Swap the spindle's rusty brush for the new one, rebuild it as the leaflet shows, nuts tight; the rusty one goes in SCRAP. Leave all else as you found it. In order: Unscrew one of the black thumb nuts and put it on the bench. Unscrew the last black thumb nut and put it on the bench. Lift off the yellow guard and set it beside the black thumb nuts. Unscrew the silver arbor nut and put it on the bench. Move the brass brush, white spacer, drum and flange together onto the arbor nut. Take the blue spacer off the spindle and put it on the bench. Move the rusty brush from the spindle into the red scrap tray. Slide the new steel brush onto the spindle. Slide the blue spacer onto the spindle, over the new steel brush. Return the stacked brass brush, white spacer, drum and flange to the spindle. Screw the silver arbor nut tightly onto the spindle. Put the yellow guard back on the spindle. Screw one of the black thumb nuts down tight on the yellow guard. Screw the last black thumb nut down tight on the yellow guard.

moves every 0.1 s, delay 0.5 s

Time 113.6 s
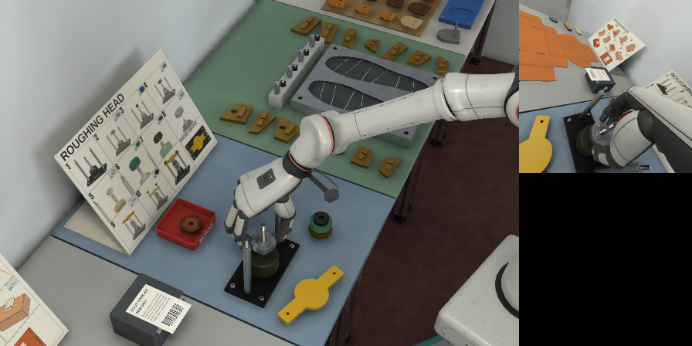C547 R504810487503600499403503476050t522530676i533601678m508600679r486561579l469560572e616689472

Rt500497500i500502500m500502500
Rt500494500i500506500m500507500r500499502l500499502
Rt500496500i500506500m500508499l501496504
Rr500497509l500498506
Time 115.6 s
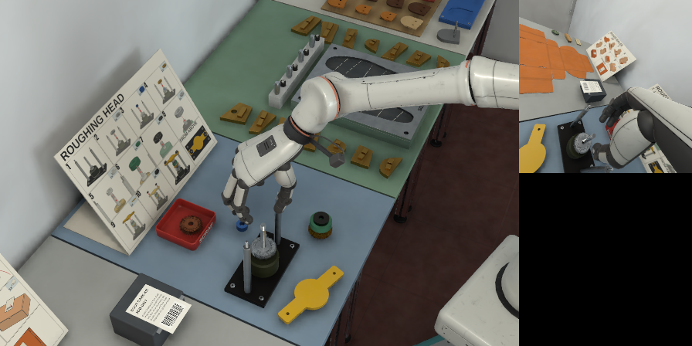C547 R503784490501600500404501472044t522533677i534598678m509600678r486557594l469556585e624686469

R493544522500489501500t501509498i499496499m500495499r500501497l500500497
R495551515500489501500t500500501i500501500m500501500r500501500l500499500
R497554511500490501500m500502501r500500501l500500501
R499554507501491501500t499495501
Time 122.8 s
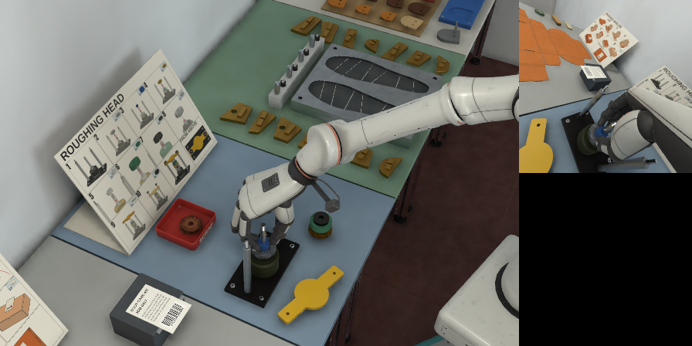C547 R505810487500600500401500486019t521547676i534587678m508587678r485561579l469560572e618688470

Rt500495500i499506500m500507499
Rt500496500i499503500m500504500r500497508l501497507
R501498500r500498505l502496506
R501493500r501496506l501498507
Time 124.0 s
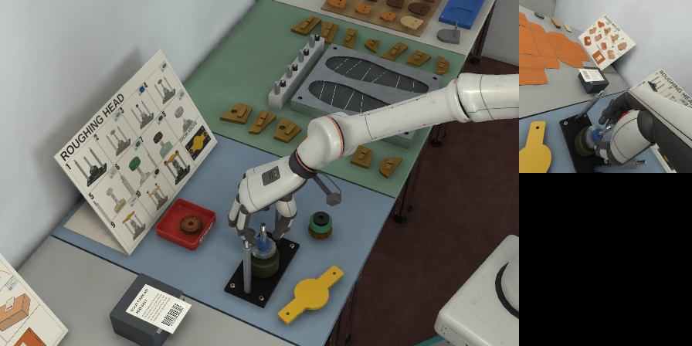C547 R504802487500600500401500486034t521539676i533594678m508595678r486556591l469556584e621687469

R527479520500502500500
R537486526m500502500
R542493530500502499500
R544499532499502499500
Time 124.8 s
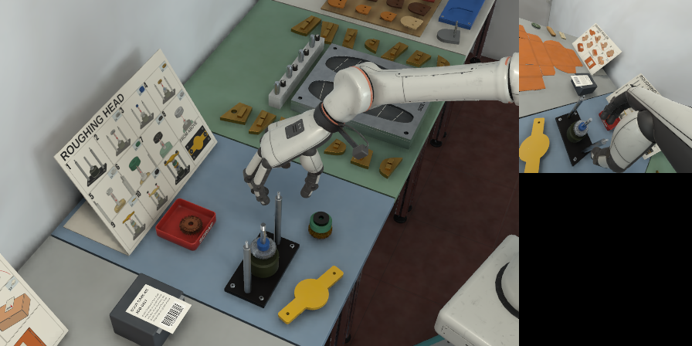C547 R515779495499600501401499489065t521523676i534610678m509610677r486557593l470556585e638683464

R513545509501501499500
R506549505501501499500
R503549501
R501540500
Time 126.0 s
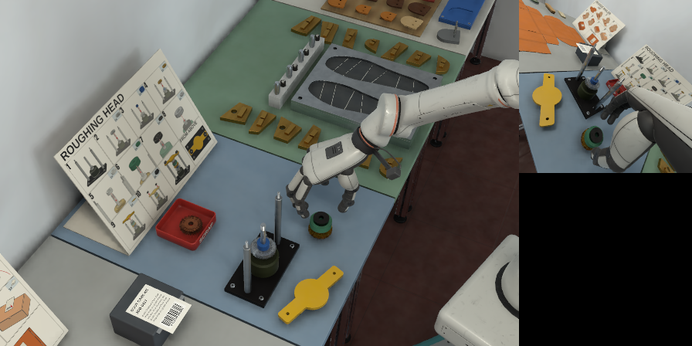C547 R539812513501600500400501494066t521523676i534610678m509610678r486557593l470556585e635684470

hold
R500499499
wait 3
R500506500500498500500
R500514500500495500500
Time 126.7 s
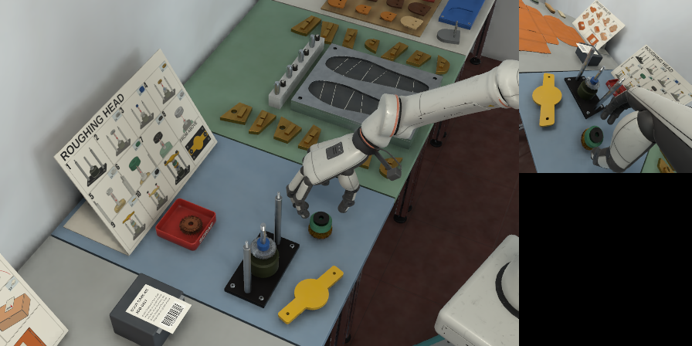C547 R539812513501600500400501494066t521523676i534610678m509610678r486557593l470556585e635684470

R501521501
R501524501
R502525500
R501523500
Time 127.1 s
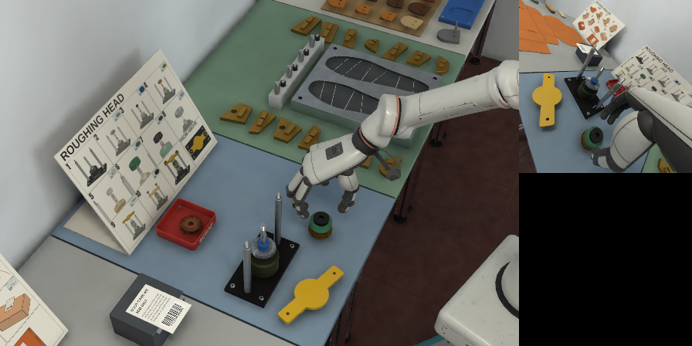C547 R538812513501600500400501494066t521523676i534610678m509610678r486557593l470556585e635684470

R501517500
R501510500t500503500i500498500m500498500
R501504500t500509500i500492500m500492500
Rt500512500i500489500m500488500
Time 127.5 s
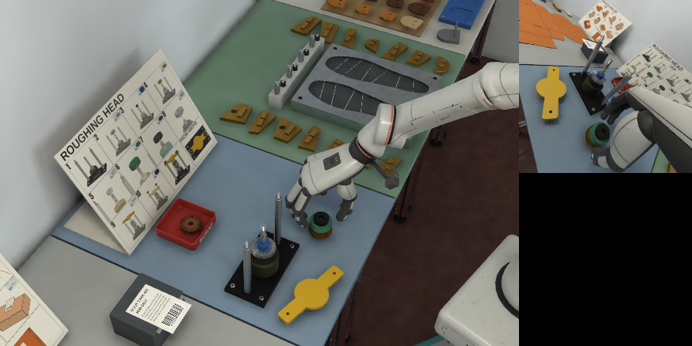C547 R539822513501600500401501490066t521523676i534610678m509610678r486557593l470556585e629686475

Rt500511500i500489500m500489500
Rt501504499i500499499m500500499l500500499
Rt502516496i499495498m500496497r500501496l500500496
Rt503527493i498490497m499491496r500500496l501500496
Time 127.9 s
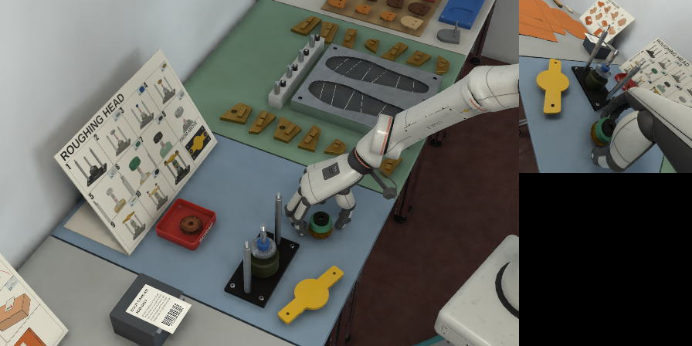C547 R539829513501600500401501490063t521524676i533609678m509609678r486557593l470556585e625687479

Rt502526494i498487498m499489497r500500496l501501496
Rt502527493i498484497m500486496r500500496l501501496
R501498500i499483497m500486496r500501496
R501494500r500501496l501501497
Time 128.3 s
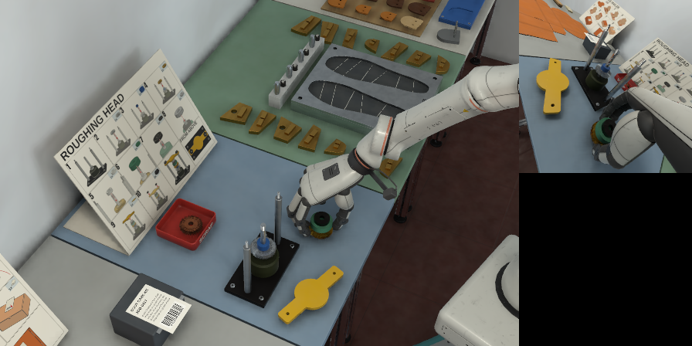C547 R539829513501600500401501490051t521530677i534603678m509602678r486557593l470556584e625688479

R501487499r500501496l500501497
R501473499
R500460499500499500500r500501496l500501497
R499452499
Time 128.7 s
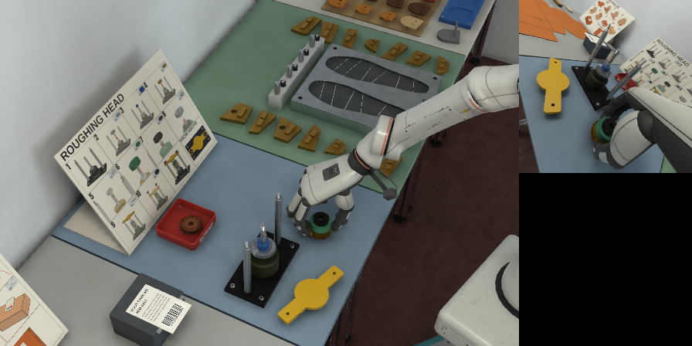C547 R539829513501600500401501490048t522533676i533604678m509602677r486557587l470557579e624688479

R497449498
R495447496r499502498l500501498
R493449494
R489448492
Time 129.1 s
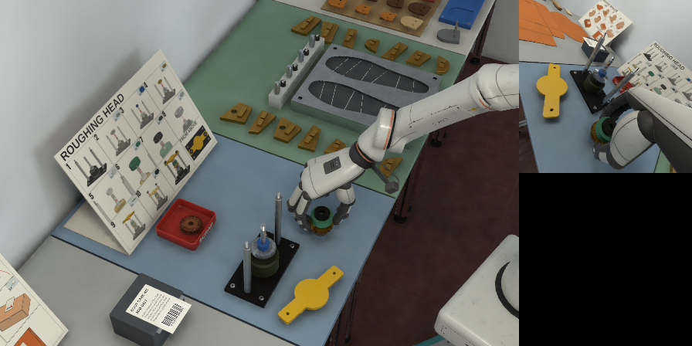C547 R539821513501600500401501490048t522533676i534603678m509601677r486558583l469558575e628686476

R485451489499499500500
R479459485
R474469481
R469480477500499500500
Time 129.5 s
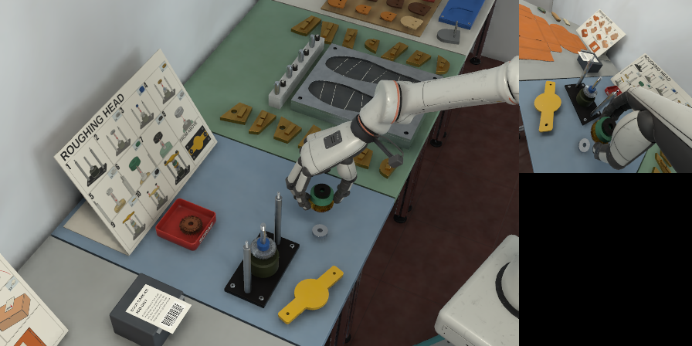C547 R537800511500600500401500489048t521533676i534603678m509601677r486560580l469559573e639683467

R466491474
R463501472
R464508473
R470515477500499501500
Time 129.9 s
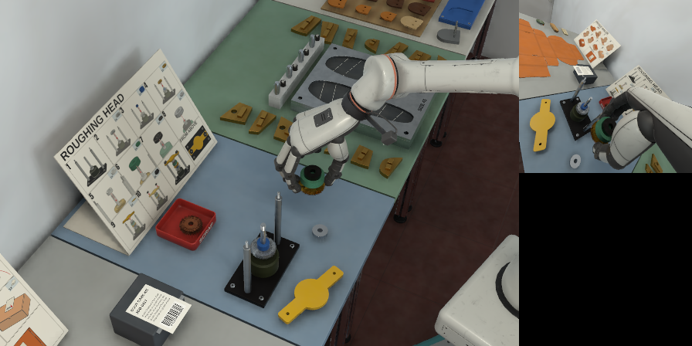C547 R529781506500600500401500489048t522533676i534603678m509601677r485560580l469559572e644682463

R478521482
R489522491
R496519497499500502500
R500510500
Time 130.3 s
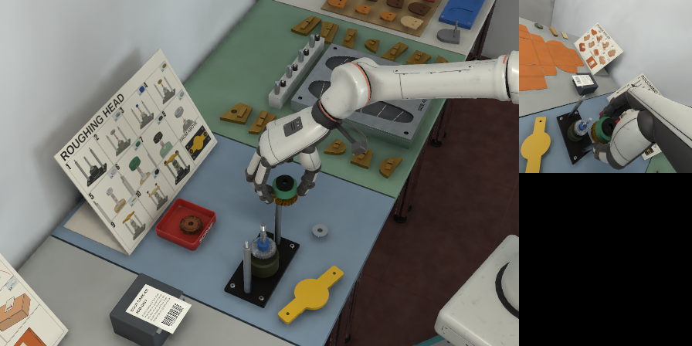C547 R513779494501600500401501488048t522533676i534603678m509601677r485560580l469559572e637683465

hold
R502498500
hold
hold
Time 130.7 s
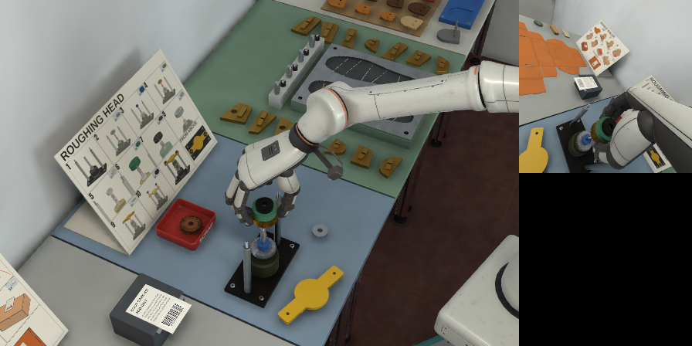C547 R505788488502600501401502487048t521533676i534603678m509601677r485560580l469559572e628685467

hold
hold
R502498501
Rt501527493m500487497
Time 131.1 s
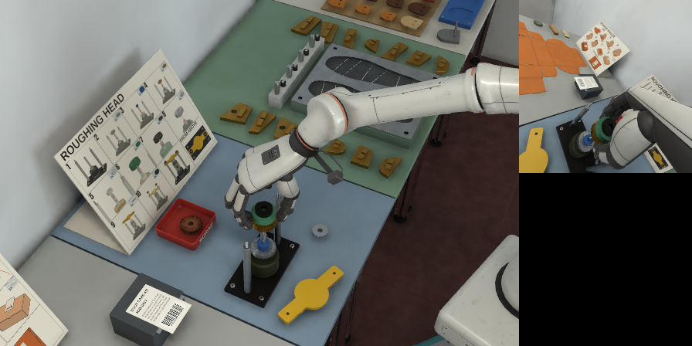C547 R504790488501600500401501487048t521533676i534603678m509601677r485560580l469559572e627685467

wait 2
R501501500499500500500
R501504501
R501505501499500500500
R501504501
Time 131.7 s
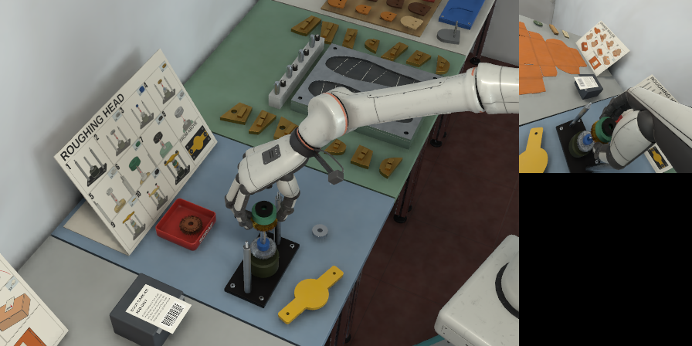C547 R505790488500600500401500487048t521533676i534603678m509602678r485560580l469559572e627685467

R501503500
R502502500
R502501500
hold
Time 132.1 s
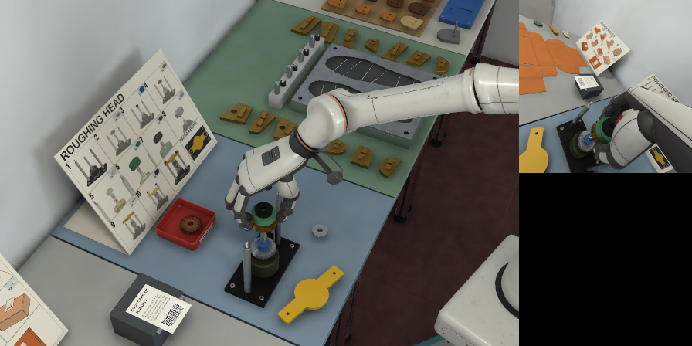C547 R504791488501600499401501487048t521533676i534603678m509602678r485560580l469559572e626685468

hold
hold
R502502500
R502506501
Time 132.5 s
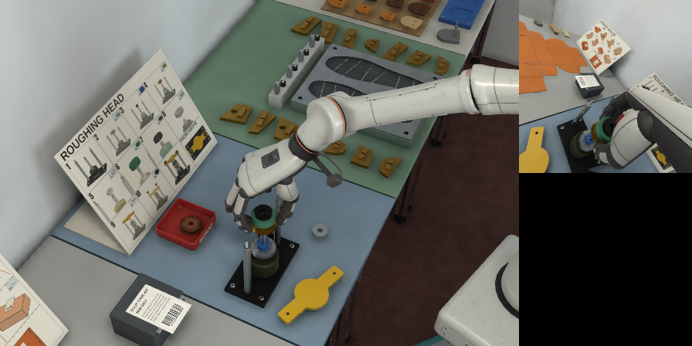C547 R504793488501600499401501487048t521533676i534603678m509602678r485560580l469559572e625686468

R502510501
R501512501
R502514500
R502520500
R502517501
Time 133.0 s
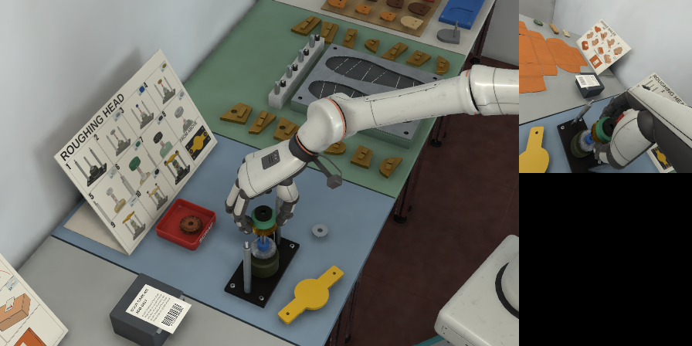C547 R504794488501600499401500487048t521533676i534603678m509602678r485560580l469559572e625686468

R502516501t503527493
R502512501
R502508501t502521496i498488498m500490497
R502504500t500507499i499496499m500496499
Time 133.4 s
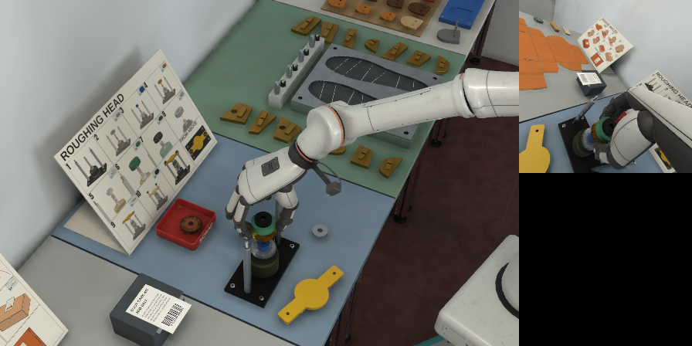C547 R504800488501600499401501487048t520533676i534603678m509602678r485560580l469559572e623686469

Rt499500500i500501500m500501500
Rt499499500m500501500
Rt500498500i500502500m500502500
Rt500498500i500502500m500502500
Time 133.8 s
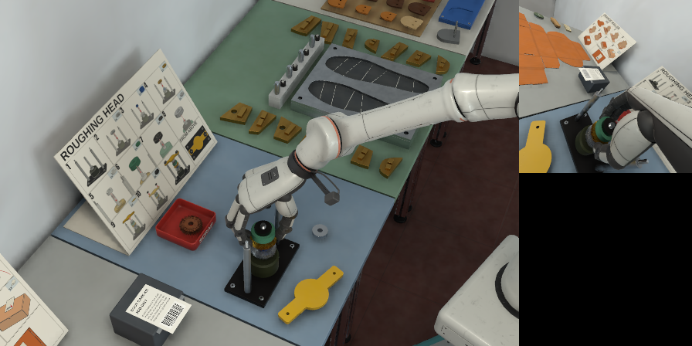C547 R504806488501600499401501487048t521533676i534603678m509602678r485560580l469559572e620688470

Rt500494500i500505500m500506500r500499502l500499502
Rt500493500i500506500m500506500r501496504
Ri500503500r500498508l501497507
Rt501497500m500501500r500499506l501499504
R501494501i499499500r500500504l501498508
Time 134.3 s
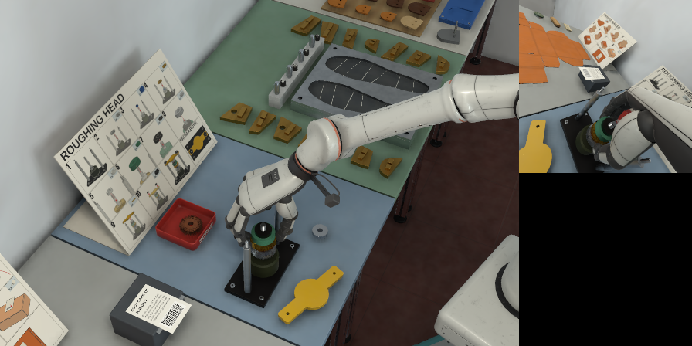C547 R505807488501600499401500487053t521531676i534605678m509604678r485560580l469559572e619688470

R501488501r500500503l501499506
R501477500r500500503
R502467500r500500503
R501461500r500500503l501500501
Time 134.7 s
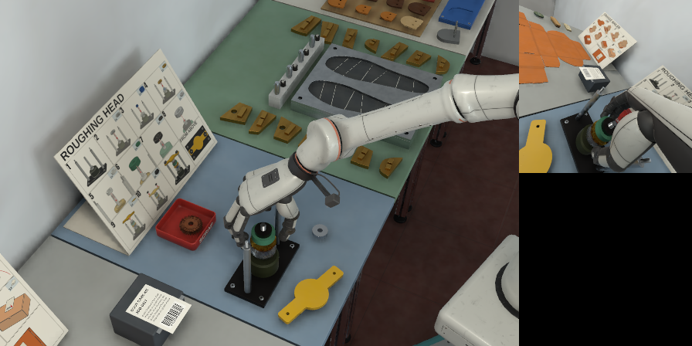C547 R505807488501600499401501487065t521524676i534611678m509610678r486557584l469558575e619688470

R502462501500499500500t500501500i500498500m500498500r500500503
R506466504500495500500t500507500i500493500m500492500
R513470509500491499500t500512500i500488500m500488500
R524476517500487499500t500503500i500499500m500498499
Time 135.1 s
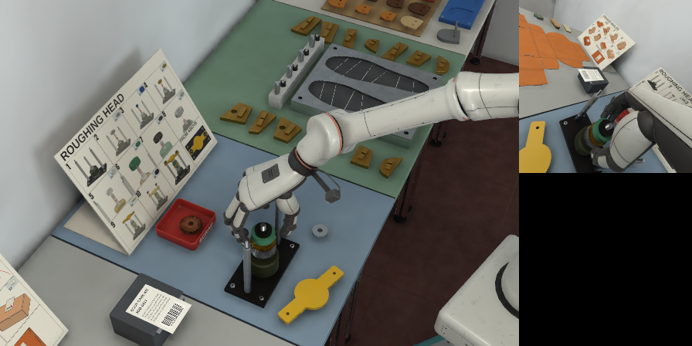C547 R505803488501600499401501487066t521523676i533610678m509610678r486557590l469556583e621687469

R534482525500483500500t501513498i500494499m499494498r500500498l500500498
R540491529499482500500t500501500i500496500m500497500r500500501l500500501
R542498530499482499500t500502500i500495500l500500501
R538510528500484499500t500501500i500499500m500499500r500500501l500500501
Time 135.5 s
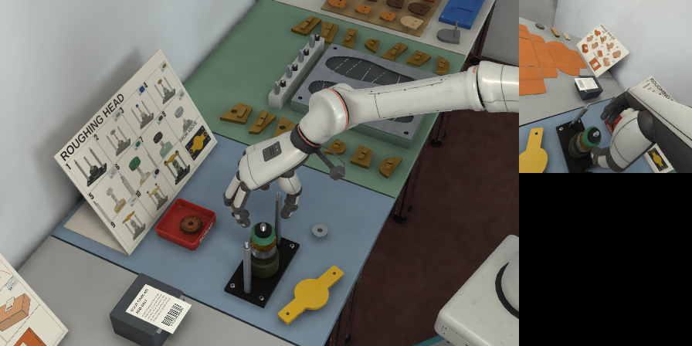C547 R505787489500600499401500484061t521525676i533608678m509608678r486557593l470556584e628685467

R534521525500487498500t501517496i499493498m499493497r500500497l500500497
R528535520500489498500t500500501i500499500m499500500r500499500l501500500
R522544516500491498500t500504500i500496500m500496500r500500499l501500499
R516551511500494498500t499491502i501504501m501504502r500500502l500500502
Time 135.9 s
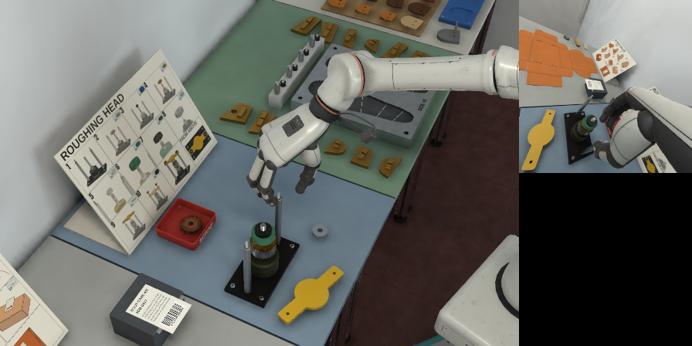C547 R518779498499600500408499462041t522537675i533599678m509599677r486557592l470556583e633684468

R511552508500496499500l500500501
R508551504500497499500
R506550502m500501500
R504543501
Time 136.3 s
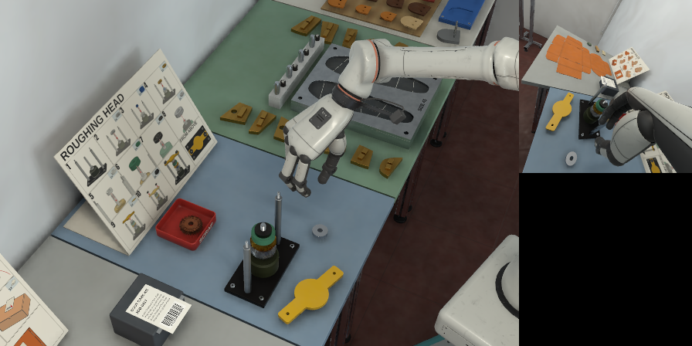C547 R532787509499600500418499443028t522545674i533594677m508594676r486557592l470556583e632685473

R502529501501500501500
R501515500
hold
hold
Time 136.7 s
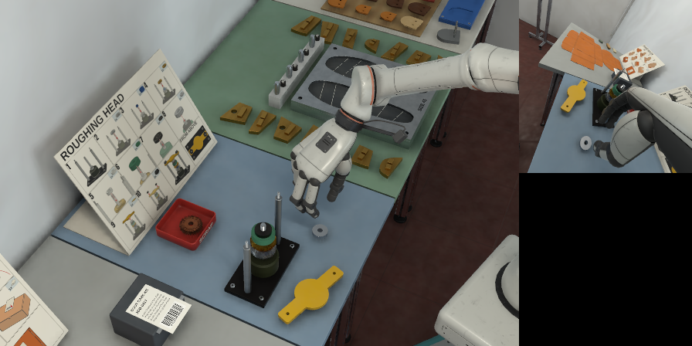C547 R537810513501600499422501437040t521536676i534598678m509598678r486557594l470555585e624688481

hold
hold
hold
R500499499
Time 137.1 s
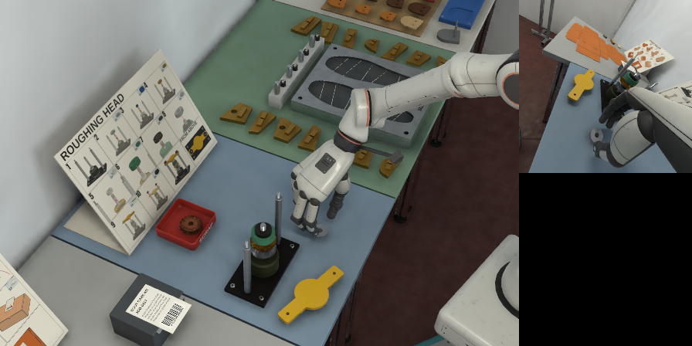C547 R538824513502600499423501437040t521536676i534598678m509598678r486557594l470555585e618692487

hold
hold
hold
R502505500
R502510500
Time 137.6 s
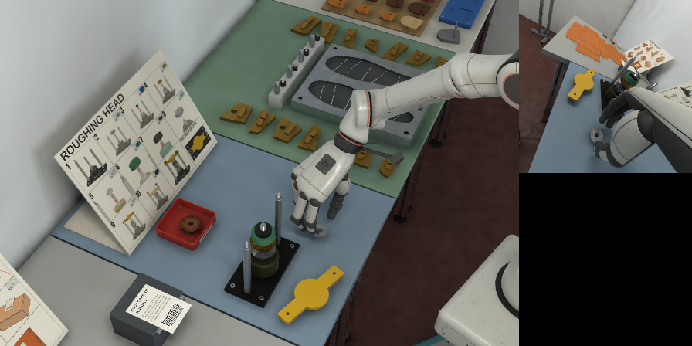C547 R538824513501600500422501437040t521536676i534598678m509598678r486557594l470555585e619692487

R502514500
R501514500
R501511500
R501507500t500502500i500498500m500498500
R501503500t500507500i500492500m500492500
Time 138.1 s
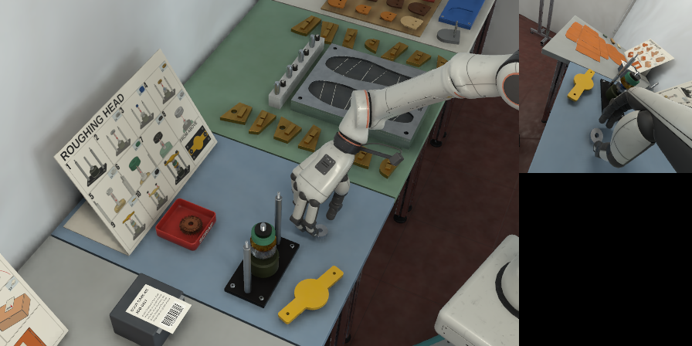C547 R538825513501600500422501437040t521536676i534598678m509598678r486557594l470555585e618692487

Rt500511500i500489500m500488500
Rt500501500i499500500m499500500
Rt500505499i499500500m500500499r500500498l500500498
Rt501511497i499498499m500498498r500500496l501500496
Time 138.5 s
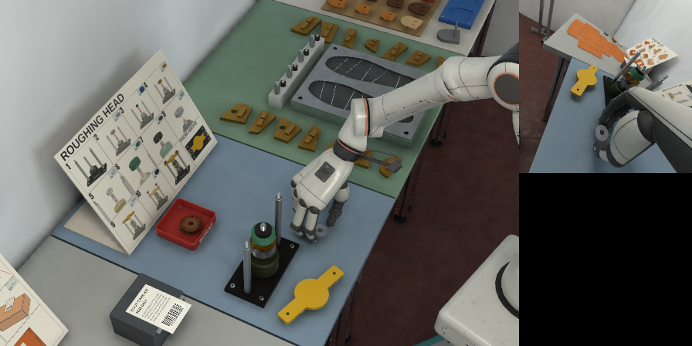C547 R538831513501600500422501437040t521536676i534598678m509598678r486557594l470555585e615694489

Rt501513497i500494498m500495498r500500496
Rm500495498r500500496l501501496
Rt501511497i499493498m500493498r500500496l501501496
R501499499r500500496
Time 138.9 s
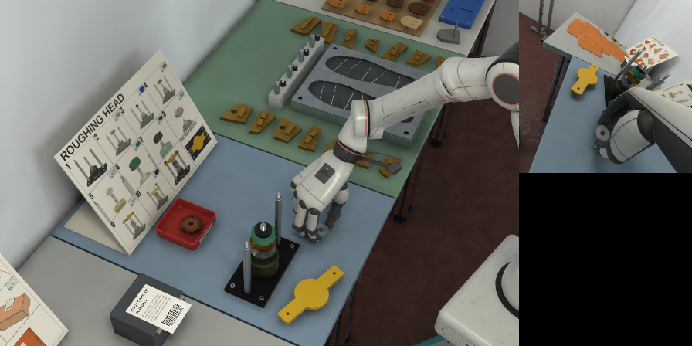C547 R538831513501600500422501437030t521539677i534591678m509591679r486557594l470555585e615694490

R501494499r500501496l500501497
R501487500r500501496l500501497
R500475500500498500500
R500466500500497500500t500512497r499501496l500501497
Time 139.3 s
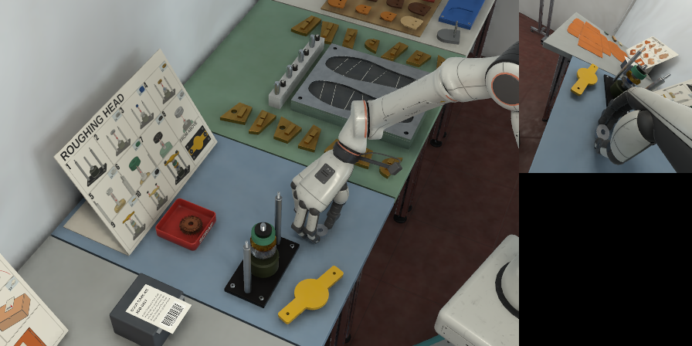C547 R538832513501600500422501437029t522542676i534592678m509592677r486557589l470556581e615694490

R499459499500496500500
R499457498500495500500
R498457497500495500500r500502499l500501499
R496457496499495499500
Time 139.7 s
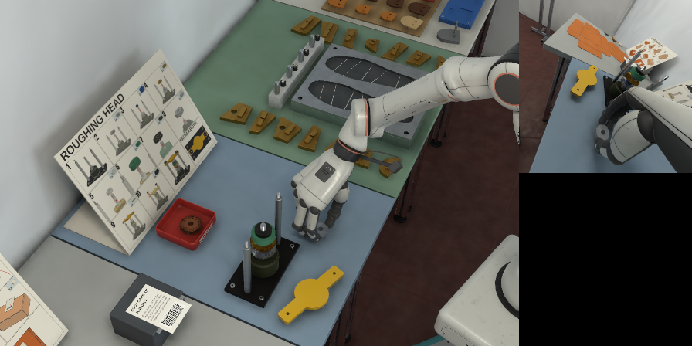C547 R538829513501600500422501437028t522542676i533592678m509591678r487557584l470557576e616693489

R494458495499495499500
R492459494499495499500r499502499
R489459491499494500500
R485461488499493500500
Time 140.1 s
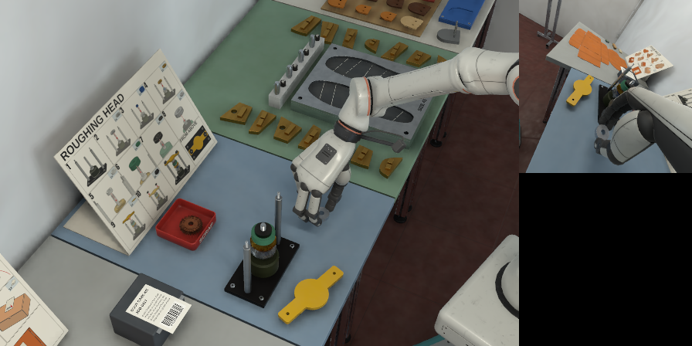C547 R538813513500600501426501432028t522542676i533592678m509591678r486558581l469558573e622689483

R481468485500493499500
R475474481500493499500
R471484478499493500500
R468493476499493501500
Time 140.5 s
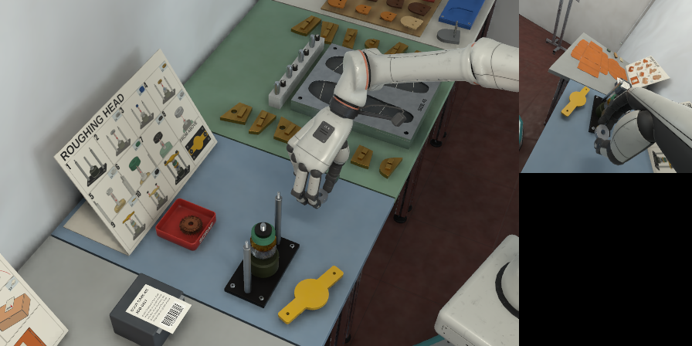C547 R535795511500600501432501427028t522542676i533592678m509591678r486560580l469559573e626687478

R467500475500493501500
R467505475500493501500
R471512478499493501500
R476517482499494501500
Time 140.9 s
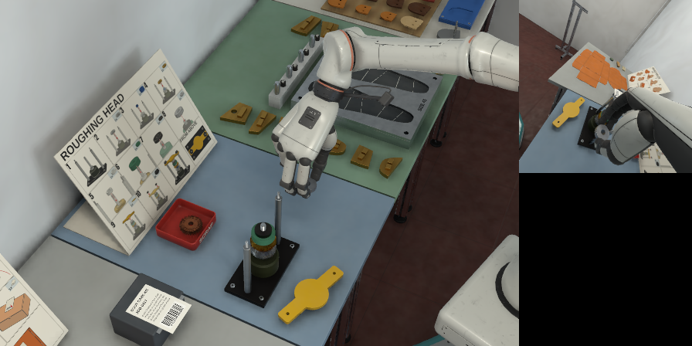C547 R526781504501600501440501420028t522542676i533592678m509591678r485561579l469559573e623687477

R485519488500495502500
R494517494500497502500
R500510499
hold
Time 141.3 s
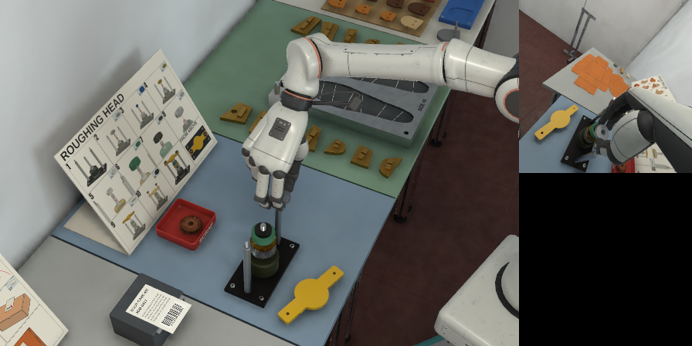C547 R512780493501600501449501414028t522542676i533592678m509591678r485561579l469559573e613691478

hold
hold
R501502500
R502505500501500501500
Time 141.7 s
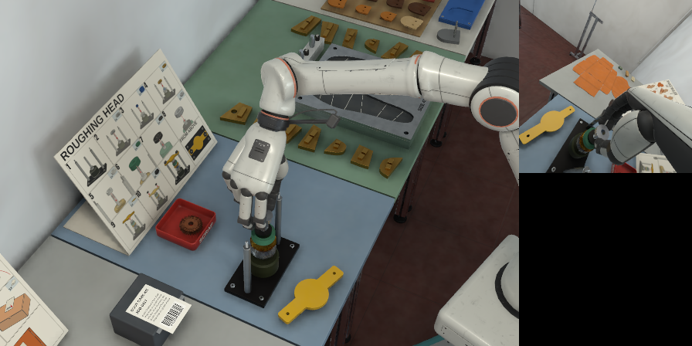C547 R504788487501600501456501410028t521542676i533592678m509591678r485561579l469559573e605696479

R502506500
R502504500
R502504500
R502504500
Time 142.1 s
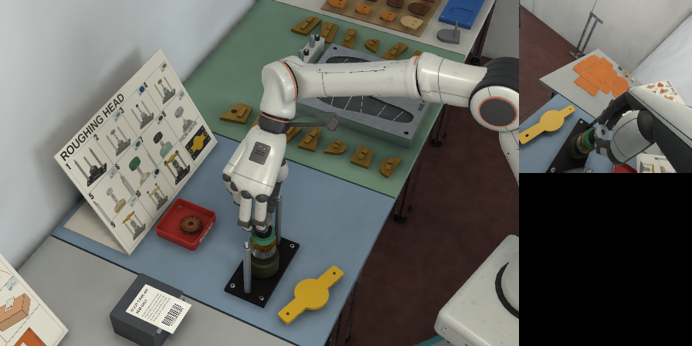C547 R504789487500600500456500410028t521542676i533592678m509591678r485561579l469559573e605696479

R502503500
R501502500
hold
R502499500
